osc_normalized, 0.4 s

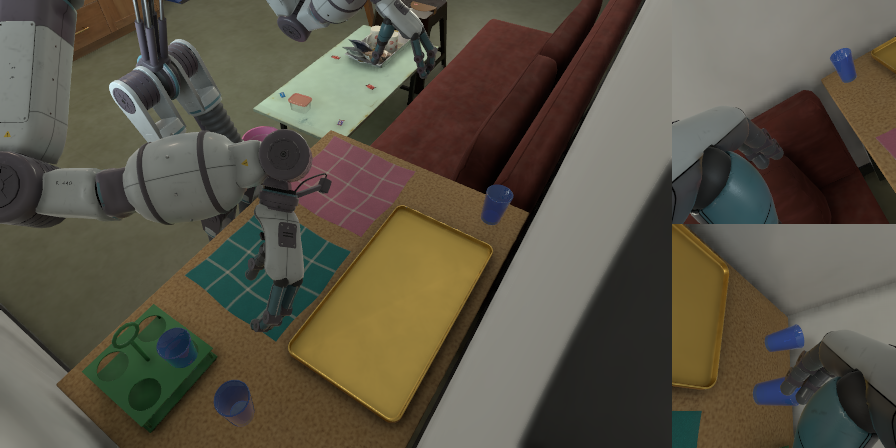R 587 -498 148, -38 -41 -83, 73 -68 0, 85, tips 22 5 153, 30 111 155, 6 111 155. L 550 241 197, 0 0 -100, -100 0 0, 119, tips 21 14 152, 30 -130 154, 6 -130 154. Base. Camera 898 -771 811, -31 56 -77, 89 46 -2

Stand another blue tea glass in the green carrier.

[0.315, 0.496, 0.006, 0.151, -0.146, -0.016, -0.44, 0.000, 0.000, 0.000, 0.000, 0.000, 0.000, 0.000, 0.000, 0.000, 0.000, 0.000, 0.000, 0.000, 0.000, 0.000, -1.00, 0.000, 0.000, 0.000, 0.000, 0.000, 0.000, 0.000, 0.000, 0.000, 0.000, 0.000, 0.000]
